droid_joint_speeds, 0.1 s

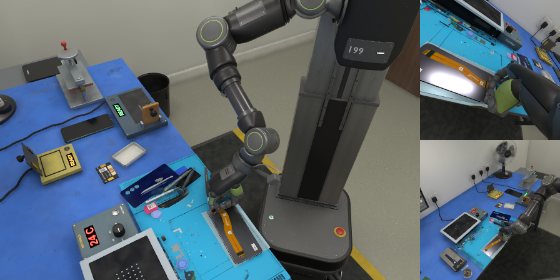R joints 25 68 119 109 22 74 -58, 424 -282 767, 8 12 -99, 42 -91 -7, 0, tips 18 44 97, 23 56 95, 6 50 68, -12 46 61, -25 44 56. Torso joints 818. Camera 934 -178 1502, -70 -19 -69, -26 97 -1

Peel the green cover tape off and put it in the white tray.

[0.00, 0.00, 0.00, 0.00, 0.00, 0.00, 0.00, 1.00, 0.000, 0.000, 0.000, 0.000, 0.000, 0.000, 0.000, 0.000, -0.016, 0.000, 0.000, 0.000, -0.002, 0.000, -0.010, 0.000]
